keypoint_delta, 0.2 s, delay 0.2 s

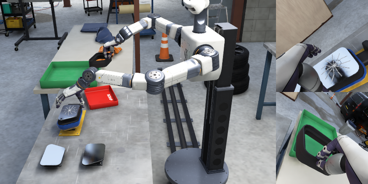R -222 785 2074, -15 99 5, -94 -16 29, 0, tips 15 41 124, 24 53 126, 6 54 125, -10 43 56, -22 42 51. L -371 827 1477, -10 99 0, 99 10 -1, 96, tips 15 16 121, 21 -110 122, 4 -110 123, -13 -111 119, -28 -108 100. Base. Camera 975, -1 45 89, 100 2 0

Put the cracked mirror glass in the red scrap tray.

R501499500499501499499501499t509549463i490469482m497475482r500499500l501500500 L489545517499500499499499498t500501499i500500500r500500500l500499500 B500500500
